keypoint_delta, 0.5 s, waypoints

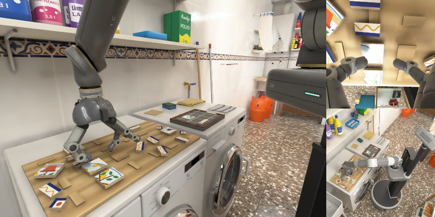R -197 266 454, 1 100 1, 66 -1 75, 53, tips 0 -39 162, 30 122 159, 0 37 164, -30 123 159. Base. Camera 324, 0 27 96, 100 1 0

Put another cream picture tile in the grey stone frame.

R487516487496499495502500502t500500500i500503497m500500500r500503498 B500500500
